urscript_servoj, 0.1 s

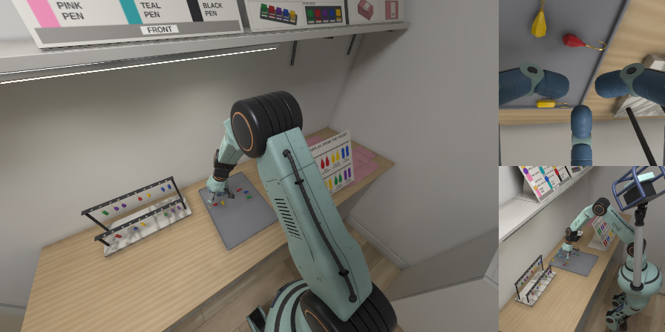R joints 0 35 103 32 27 -101, 533 60 83, 19 24 -95, 25 92 29, 24, tips 0 -20 132, 17 10 133, -18 10 133. Torso joints 284. Base. Camera 41 166 739, 61 -38 -70, -53 -85 0
servoj([0.0001, 0.6061, 1.7980, 0.5579, 0.4740, -1.7702])
rq_move(212)
set_thumb([0.000, -0.020, 0.132])
set_index([0.017, 0.010, 0.133])
set_middle([-0.018, 0.010, 0.133])
set_torso([0.284])
set_base([0.000, 0.000, 0.0000])

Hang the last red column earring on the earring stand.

servoj([0.0302, 0.6349, 1.7241, 0.4135, 0.5700, -2.0159])
rq_move(213)
set_thumb([0.000, -0.019, 0.133])
set_index([0.017, 0.011, 0.133])
